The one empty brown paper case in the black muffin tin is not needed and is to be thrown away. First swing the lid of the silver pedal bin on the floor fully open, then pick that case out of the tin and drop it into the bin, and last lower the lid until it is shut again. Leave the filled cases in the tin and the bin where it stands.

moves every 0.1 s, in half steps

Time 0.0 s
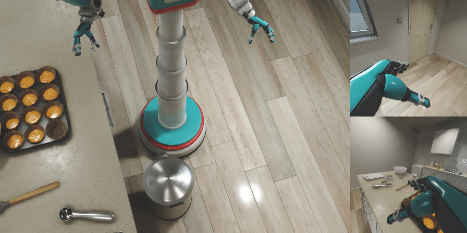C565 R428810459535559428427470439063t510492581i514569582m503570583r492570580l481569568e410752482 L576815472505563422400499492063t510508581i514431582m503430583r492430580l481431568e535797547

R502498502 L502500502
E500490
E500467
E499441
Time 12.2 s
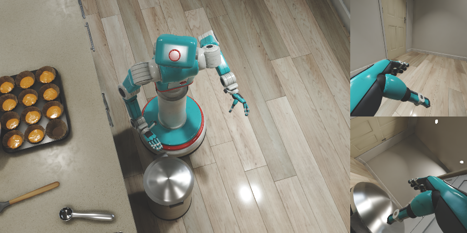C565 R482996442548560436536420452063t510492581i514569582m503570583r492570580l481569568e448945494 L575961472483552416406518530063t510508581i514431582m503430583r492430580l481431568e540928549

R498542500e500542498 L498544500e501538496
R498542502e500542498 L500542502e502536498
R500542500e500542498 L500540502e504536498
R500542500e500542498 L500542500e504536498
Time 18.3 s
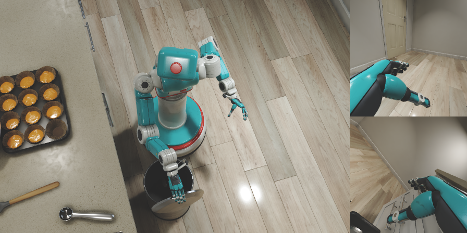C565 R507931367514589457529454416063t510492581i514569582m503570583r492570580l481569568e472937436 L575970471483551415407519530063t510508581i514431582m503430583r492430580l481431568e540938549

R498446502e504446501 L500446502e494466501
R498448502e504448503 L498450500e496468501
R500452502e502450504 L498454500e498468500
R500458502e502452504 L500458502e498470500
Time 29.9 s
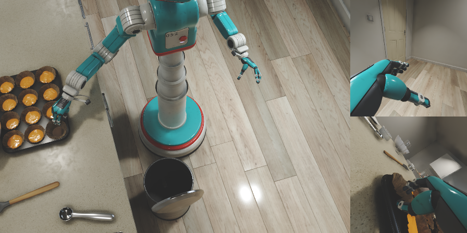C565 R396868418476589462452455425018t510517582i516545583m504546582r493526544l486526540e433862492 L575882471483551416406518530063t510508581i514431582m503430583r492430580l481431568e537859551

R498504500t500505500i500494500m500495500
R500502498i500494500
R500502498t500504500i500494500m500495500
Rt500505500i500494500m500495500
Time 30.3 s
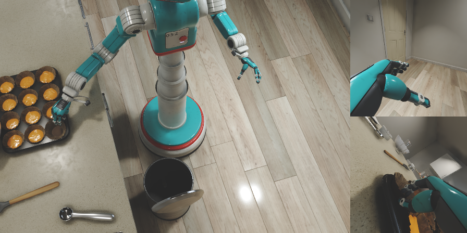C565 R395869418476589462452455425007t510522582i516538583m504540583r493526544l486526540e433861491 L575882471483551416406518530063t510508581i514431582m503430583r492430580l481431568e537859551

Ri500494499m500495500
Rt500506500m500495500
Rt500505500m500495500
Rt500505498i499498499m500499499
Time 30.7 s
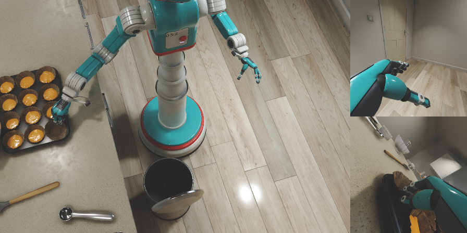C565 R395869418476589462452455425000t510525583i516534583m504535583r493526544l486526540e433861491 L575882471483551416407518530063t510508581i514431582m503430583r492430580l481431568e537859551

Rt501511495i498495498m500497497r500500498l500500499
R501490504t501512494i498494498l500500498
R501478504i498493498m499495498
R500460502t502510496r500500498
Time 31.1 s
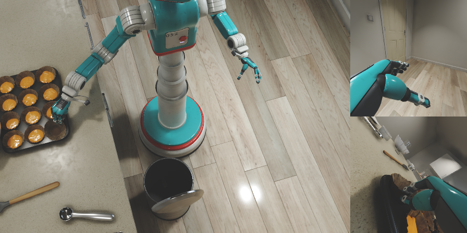C565 R395867418476589462453455425000t510527582i515534583m505535582r493526542l486526538e433861491 L575882471483551416406518530063t510508581i514431582m503430583r492430580l481431568e537859551

R502444502m499495498l501500498
R514442502498494500500r500500498
R536450501494482501500
R564464498492474501500
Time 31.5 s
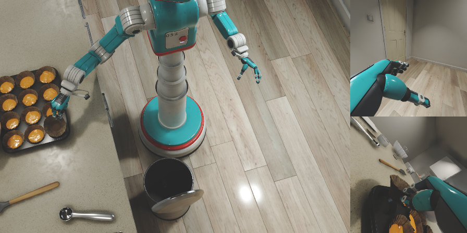C565 R399856418478588459457453423000t509527582i515533583m504535582r494526540l487526536e429859490 L575882471483551416407519530063t510508581i514431582m503430583r492430580l481431568e537858551

R590476496492472501500t503512496r500500498l500500498
R604488495492474501500
R608496494494476503500
R608504494496476502500
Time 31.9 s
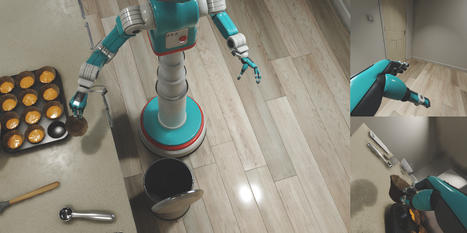C565 R419853416485586451473449418000t510527582i515533583m504535582r494526538l486526534e434862492 L575882471483551416406518530063t510508581i514431582m503430583r492430580l481431568e537859551

R608512496496478501500
R606520496496478501500
R602528497498478502500
R600536497498476502500
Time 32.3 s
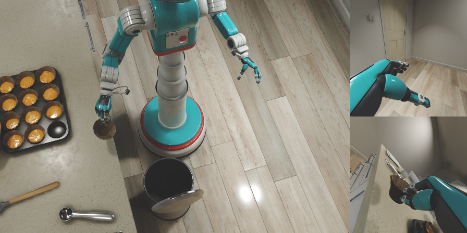C565 R442858414492585447487447416000t510527582i515533583m504535582r494526538l486526534e442866493 L575882471483551416406518530063t510508581i514431582m503430583r492430580l481431568e537858551

R596544498498476500500
R591554498500476500500
R587562499500476500500e522506515
R581570500500476502500e508502513
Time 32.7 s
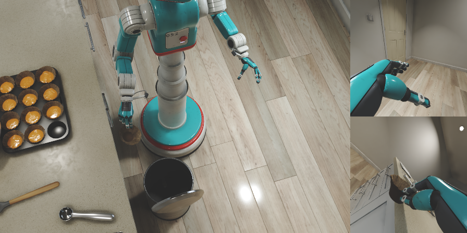C565 R460867414500584446500446416000t510527582i515533583m504535582r494526538l486526534e449869495 L575882471483551416406518530063t510508581i514431582m503430583r492430580l481431568e537858551

R573578503500476502500
R567582503502474500500e506502501
R561586504502474500500e499500492
R553590503502476500500
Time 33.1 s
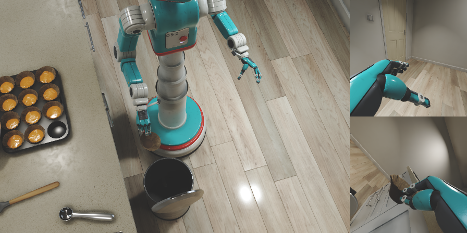C565 R477886414510585448518447417000t510527582i515533583m504535582r494526538l486526534e450869496 L575882471483551416406518530063t510508581i514431582m503430583r492430580l481431568e537858551

R549594504502476500500
R547590504502476500500
R541584507504478501500
R531568506504482501500
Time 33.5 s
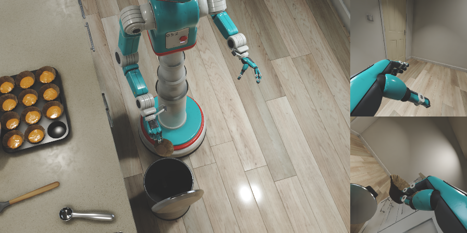C565 R488906414518586452533449421000t510527582i515533583m504535582r494526538l486526534e453870491 L575882471483551416406518530063t510508581i514431582m503430583r492430580l481431568e537858551

R519548504502488500500
R510526503
R504510501502498500500
R500500502
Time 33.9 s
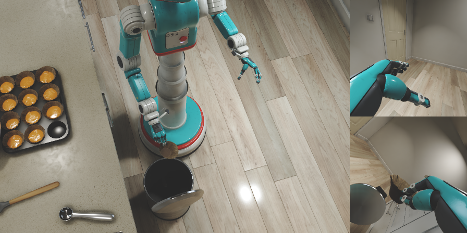C565 R491913415521587454537450422000t510527582i515533583m504535582r494526538l486526534e455870487 L575882471483551416406518530063t510508581i514431582m503430583r492430580l481431568e537858551

hold
hold
R498500500
R500506500e500506498 L500506502e500508498
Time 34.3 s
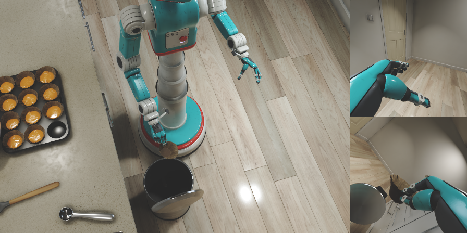C565 R491913415521587455537450422000t510527582i515533583m504535582r494526538l486526534e454869487 L575882471483551416406518530063t510508581i514431582m503430583r492430580l481431568e537858551

R500512502e500514500 L498512502e500514498
R500518502e500522500 L498518502e500520498
R498524502e500526500 L498524502e500526498
R498532502e500534500 L500532502e500532498
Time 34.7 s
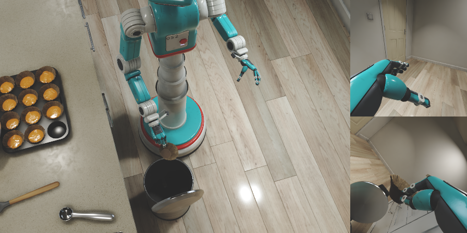C565 R491918415521587455537450422000t510527582i515533583m504535582r494526538l486526534e454874487 L575887472483551416406518530063t510508581i514431582m503430583r492430580l481431568e537862551

R498538502e500540500 L500538502e502538498
R500544500t503512495m500497499r500501499l500501500e502544498 L500544500e502540498
R500548500e503544496 L498548500e504542498
R500550502e503544496 L498552502e504542498
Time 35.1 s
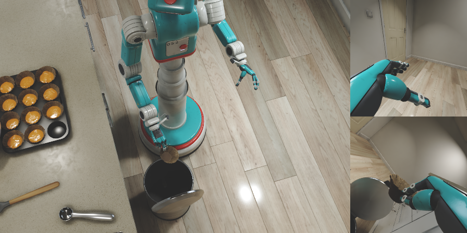C565 R491928415521587455537450422000t510527582i515533583m504535583r494527538l486526534e455882487 L575897471483551416406518530063t510508581i514431582m503430583r492430580l481431568e537870551

R498548502e502544498 L498548502e502540500
R498546502e502544498 L500544502e502540498
R498542502m500495498r500501499e500542500 L500542502e502540498
R500540502e500542500 L498540502e502540498
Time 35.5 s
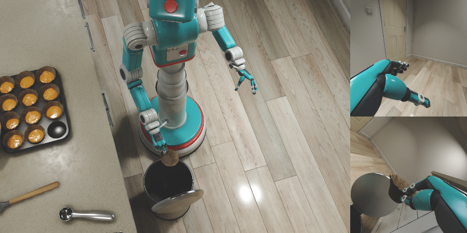C565 R491937415521587455537450422000t510527582i515533583m504535583r494527537l486527534e455892487 L575905472483551416406518530063t510508581i514431582m503430583r492430580l481431568e537879550

R500542502e500542500 L498542502e500540498
R498540502e500542500 L498540502e500540498
R498540500e500542498 L500540502e502538498
R500538500e500542498 L500538502e502538498
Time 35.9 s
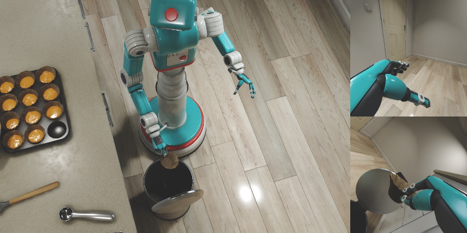C565 R491947415521587455537450422000t510527582i515533583m505535583r494528537l486527534e455901487 L575916472483551416406518530063t510508581i514431582m503430583r492430580l481431568e538887550

R500538502e500542500 L500538500e502538498
R498538502e498542500 L498538500e502538498
R498542502e500542498 L498542502e502538498
R500542500e502542498 L498542502e502538498
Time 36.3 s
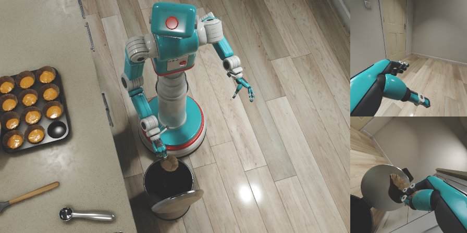C565 R490956415521587455537450422000t510527582i515533583m505535583r494528537l486527534e455910487 L575924472483551416406518530063t510508581i514431582m503430583r492430580l481431568e538895550

R500540500e502542498 L500540502502500500500e502538498
R500538502i499495498m499495497e500542500 L500540502e502538498
R498538502e498542500 L498540502e502538498
R498540502e500542500 L498540502e502538498
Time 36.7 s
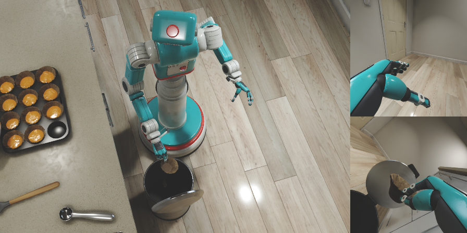C565 R490964415521587455537450422000t510527582i515533583m505534583r494528537l486527534e455918487 L575933472483552416407518530063t510508581i514431582m503430583r492430580l481431568e538903550

R500542502e502542498 L500542500e502538498
R500542500e502542498 L500542500e504538498
R500540500e500542498 L500540502e502538498
R500538502e498542500 L498538502e500538498
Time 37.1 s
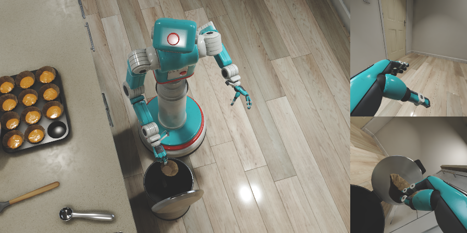C565 R491973415521587455537450422000t510527582i515532583m505534582r494528537l486527534e455927487 L575942472483552416406518530063t510508581i514431582m503430583r492430580l481431568e539911550

R498542502e500542500 L498540502e502538498
R498542500e500542498 L498540500e502538498
R500540500e502542498 L500542500e504538498
R500538502e500542500 L500540502e502538498
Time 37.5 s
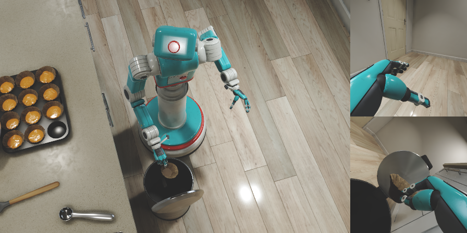C565 R491982415521587455537450422000t510527582i515532583m505534582r494528537l486527534e455936487 L575951472483552416406518530063t510508581i514431582m503430583r492430580l481431568e539919550

R500540502e500542500 L500540502e502538498
R498540500e500542498 L500540502e502538498
R500540500e500542498 L498540500e504536498
R500542502e502542498 L498542502e504536498
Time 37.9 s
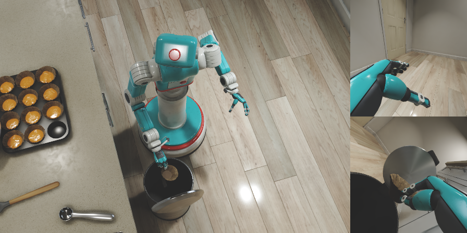C565 R491991415521587455537450422000t510527582i515532583m505534582r494528537l486527534e455945487 L575960472483552416407518530063t510508581i514431582m503430583r492430580l481431568e540926549

R500540502e502542498 L500542502e504536498
R498540500e500542498 L500540502e504536498
R498540500e500542498 L500538500e504536498
R500540500e500542498 L498540500e504536498
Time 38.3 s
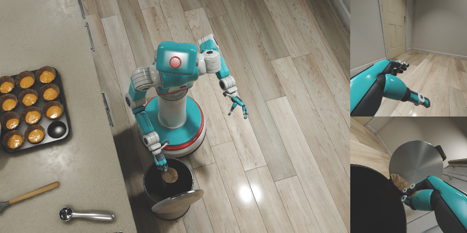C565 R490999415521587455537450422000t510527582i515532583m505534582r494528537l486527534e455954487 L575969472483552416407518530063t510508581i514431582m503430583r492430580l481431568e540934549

R500540502t504512495i499496499e502542498 L498542500e504536498
R500538500e500542500 L500540502e504534498
R500536500e500542500 L500536502e502534498
R500532500e498542500 L500532502e500534498
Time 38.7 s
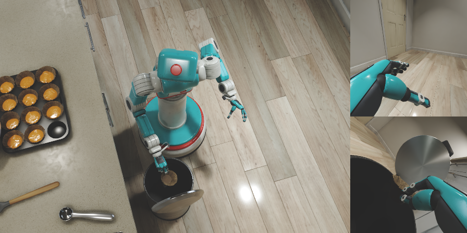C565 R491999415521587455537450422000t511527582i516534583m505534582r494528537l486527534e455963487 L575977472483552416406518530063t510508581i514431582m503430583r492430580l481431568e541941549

R500526500e496538502 L500528500498500500500e500530498
R500520500e498526500 L498522500e500522498
R498514502e500516500 L498514500e500514498
hold
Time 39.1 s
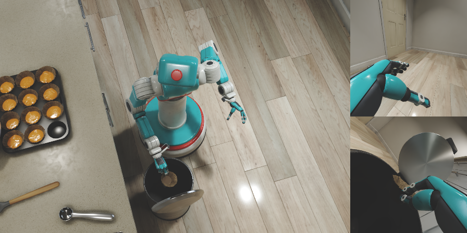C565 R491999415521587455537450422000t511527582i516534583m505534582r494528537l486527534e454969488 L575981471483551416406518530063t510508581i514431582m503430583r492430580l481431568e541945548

R500502500 L500502502
hold
hold
hold
Rt501510497i499495499m499496498
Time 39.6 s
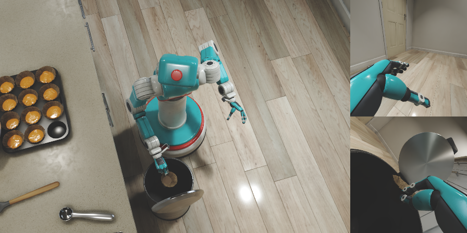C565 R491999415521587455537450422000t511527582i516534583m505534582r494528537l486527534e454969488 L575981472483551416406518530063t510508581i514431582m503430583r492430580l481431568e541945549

Rt500501500i501505501m499502500r500498502
Rt500485502i501520502m500514502r500497516l502497507
Rt500473501i500531501m501528502r498511538l501500525
Rt500470499i498528499m499530500r496536541l498519536
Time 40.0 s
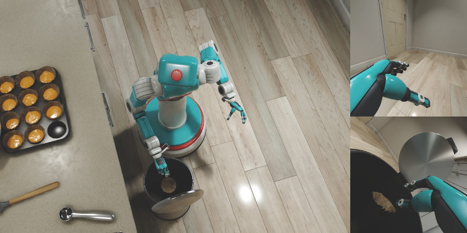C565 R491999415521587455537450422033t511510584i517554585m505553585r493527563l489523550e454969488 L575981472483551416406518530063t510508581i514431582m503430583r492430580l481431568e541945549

Rt499476497i498520497r498542528l492543527
Ri498511497m498510498r500532508l494541511
Rm499505499l497526497
Rr500508499l501508497
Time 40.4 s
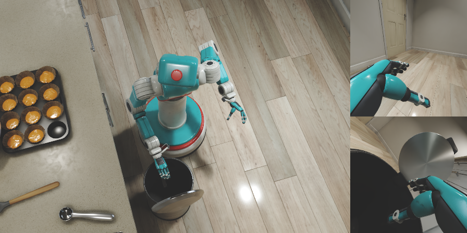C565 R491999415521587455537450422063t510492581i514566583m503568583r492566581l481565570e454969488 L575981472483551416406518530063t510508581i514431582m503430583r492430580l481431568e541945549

Ri500503499l501504498
hold
hold
R501480496
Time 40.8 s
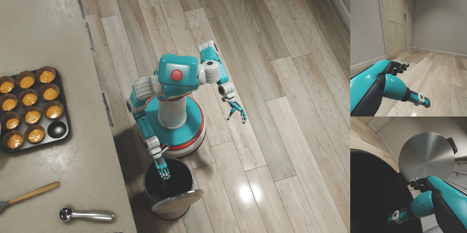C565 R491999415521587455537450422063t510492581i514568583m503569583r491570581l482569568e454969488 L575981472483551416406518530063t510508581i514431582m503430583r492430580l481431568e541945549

R505454489500504500500
R511430474500506502500
R515412460502506502500
R518400451
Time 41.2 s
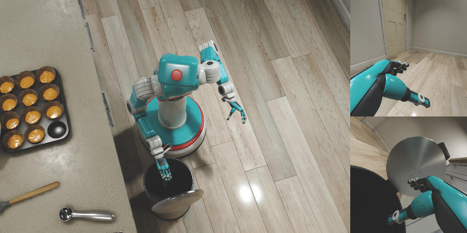C565 R493996408518587455535451420063t510492581i514568583m503569583r491570581l482569568e455970486 L575981472483551416406518530063t510508581i514431582m503430583r492430580l481431568e541945549

R520398449502504500500
R518398449502504500500
R516396452502504500500
R512396454502504502500
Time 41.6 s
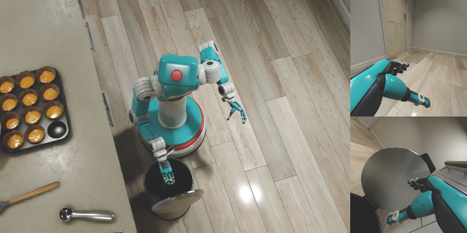C565 R497974397517588456532453418063t510492581i514568583m503569583r491570581l482569568e458970472 L575981472483551416406518530063t510508581i514431582m503430583r492430580l481431568e541945549

R510394454502506502500
R510396452502506500500
R510400452e524460404
R516430439500504500500e517454415
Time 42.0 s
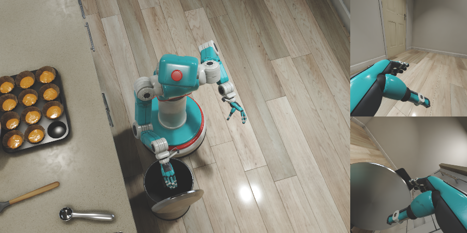C565 R499955388516589457530454417063t510492581i514568583m503569583r491570581l482569568e464965453 L575981472483551416406518530063t510508581i514431582m503430583r492430580l481431568e541945549

R522470423
R521496429
R516506452
R509506477
